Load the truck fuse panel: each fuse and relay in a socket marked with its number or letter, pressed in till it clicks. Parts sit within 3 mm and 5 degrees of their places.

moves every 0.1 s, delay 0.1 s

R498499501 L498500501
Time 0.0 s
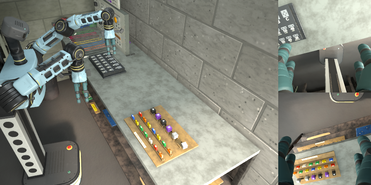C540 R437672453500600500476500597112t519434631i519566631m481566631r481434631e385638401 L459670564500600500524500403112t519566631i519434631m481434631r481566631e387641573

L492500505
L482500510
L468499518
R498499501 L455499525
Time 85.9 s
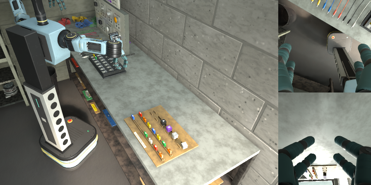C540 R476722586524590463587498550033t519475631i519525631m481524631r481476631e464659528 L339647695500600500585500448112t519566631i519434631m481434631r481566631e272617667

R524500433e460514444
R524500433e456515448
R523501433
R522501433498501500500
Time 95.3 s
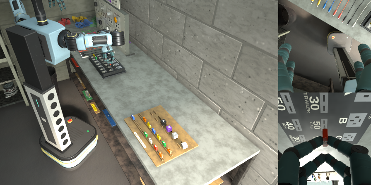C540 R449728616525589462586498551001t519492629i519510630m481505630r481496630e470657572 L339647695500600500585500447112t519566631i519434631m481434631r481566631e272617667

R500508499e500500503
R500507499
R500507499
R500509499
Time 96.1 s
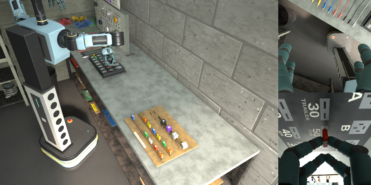C540 R449732616525589463586497551001t518492629i519510630m481505630r481496630e470658573 L338647695500600500585500447112t519566631i519434631m481434631r481566631e272617668

R501510497
R501513497
R501512498
R501512497t501528481i500459466
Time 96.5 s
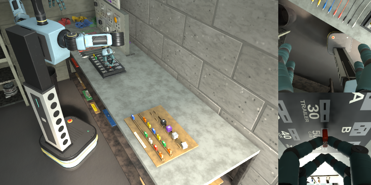C540 R449733616525589463586497551001t518493629i519510630m481505630r481496630e470658573 L338647695500600500585500447112t519566631i519434631m481434631r481566631e272617668

hold
R501507498
R501503499
R501500499
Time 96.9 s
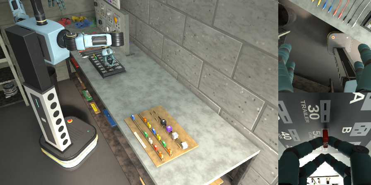C540 R449733616525590464586497551001t518493629i519510630m481505630r481496630e470658573 L338647695500600500585500447112t519566631i519434631m481434631r481566631e272617668

R500497500
hold
hold
hold
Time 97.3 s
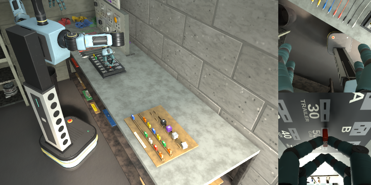C540 R449733616525589463586498551001t519493629i519510630m481505630r481496630e470658573 L339647695500600500585500447112t519566631i519434631m481434631r481566631e272617667

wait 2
Rt500522487i500466477m500468476r500533475
Rt500508496i500487494m500488493r500513493
Rt500499500i500501500m500501500r500499500
Rt500497500i500503500m500503500r500497500
Rt500496500i500505500m500504500r500495500
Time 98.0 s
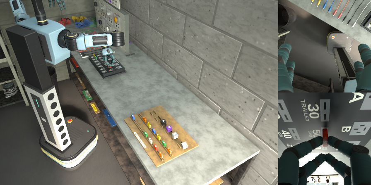C540 R449733616525589462586497551005t519490629i519512630m481507630r481494631e470658573 L339647695500600500585500447112t519566631i519434631m481434631r481566631e272617667

Rt500492501i500507500m500508500r500490500
Rt500492501m500508500r500490500
Rt500496501i500502500
R500499499i500500501m500504501
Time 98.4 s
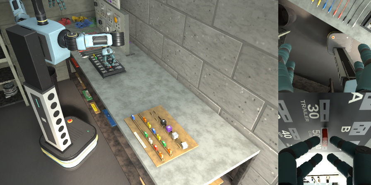C540 R449733616525589462586497551020t519482630i519518630m481515630r481485631e470658573 L339647695500600500585500447112t519566631i519434631m481434631r481566631e272617667

R500495499
R500489499
R499481499
R499475499
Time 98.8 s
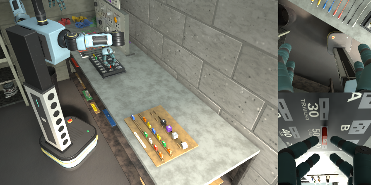C540 R449731616525589462586497551019t519483631i519518631m481517631r481483631e470657572 L339647695500600500585500447112t519566631i519434631m481434631r481566631e272617667

R499475499
R500480498
R500488499
R500494499
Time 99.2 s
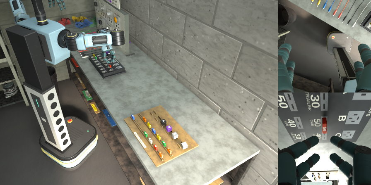C540 R449723616525589463586497551019t519483631i519518631m481517631r481483631e470655571 L339647695500600500585500447112t519566631i519434631m481434631r481566631e272617667

hold
hold
hold
B499497500
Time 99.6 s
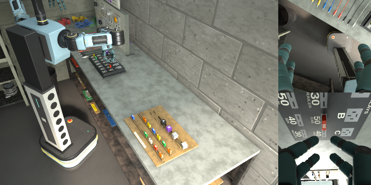C540 R449722616525589462586497551019t519483631i519518631m481517631r481483631e470655571 L339647695500600500585500447112t519566631i519434631m481434631r481566631e272617667

B496488501
B491475502
B486462503
B483452503
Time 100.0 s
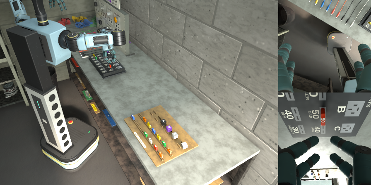C540 R454722610525589462586497551019t519483631i519518631m481517631r481483631e477655563 L343647689500600499585500448112t519566631i519434631m481434631r481566631e278617659

B481445504
B479442504
B479442504
B481445504
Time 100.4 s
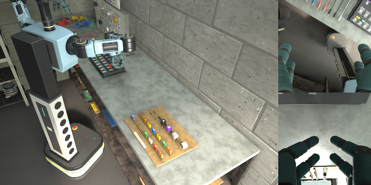C540 R471722590525589463585497552019t519483631i519518631m481517631r481483631e493655545 L359647667500600500586500449112t519566631i519434631m481434631r481566631e293617638

B483452504
B486461503
B490473502
B495486501
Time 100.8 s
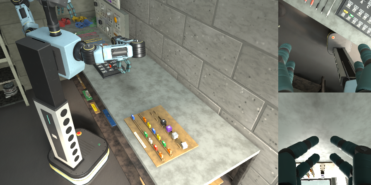C540 R483722576525590463585498553019t519483631i519518631m481517631r481483631e505655533 L371646652499600500586501450112t519566631i519434631m481434631r481566631e304617624

hold
hold
hold
hold
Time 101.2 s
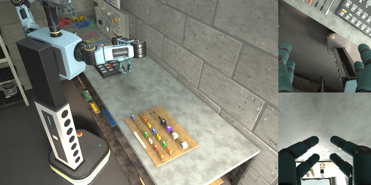C540 R482722577526589463585497553019t519483631i519518631m481517631r481483631e505655532 L370647654500600500587500450112t519566631i519434631m481434631r481566631e304617623

hold
hold
hold
hold
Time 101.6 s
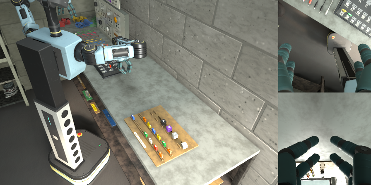C540 R483722576526589463585497553019t519483631i519518631m481517631r481483631e505655532 L370647652500600500586500450112t519566631i519434631m481434631r481566631e304617623

hold
hold
hold
R504500494t500495501i500505500m500505500r500495501
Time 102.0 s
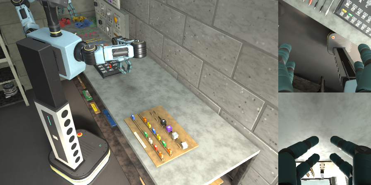C540 R483722576526589463585497553019t519483631i519518631m481517631r481483631e505655532 L370647653500600500586500450112t519566631i519434631m481434631r481566631e304617623

R509500488
R517499479
R524499471t500498500
R532499461
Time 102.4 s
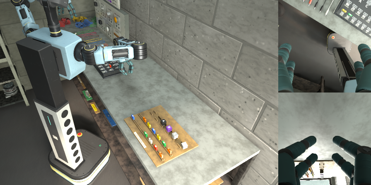C540 R488722571526589463585497553028t519478632i519522631m481522631r481478631e507655524 L370647653500600500586500450112t519566631i519434631m481434631r481566631e304617623

R537500454
R540500448
R541500444499501500500
R541500442
